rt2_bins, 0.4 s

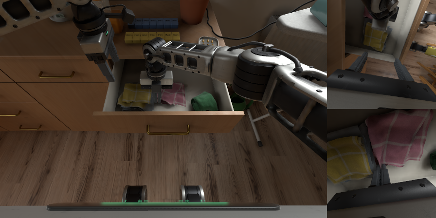R 480 24 693, -14 0 -99, 1 -100 0, 2. L 469 152 871, 1 -9 -100, -100 -1 -1, 76. Base. Head 0 57. Camera 110 0 1197, 54 0 -84, 0 -100 0

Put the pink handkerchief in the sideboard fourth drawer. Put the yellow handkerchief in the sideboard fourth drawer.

0 131 132 128 126 128 130 255 128 128 128 128 128 128 80 128 128 128 128 128
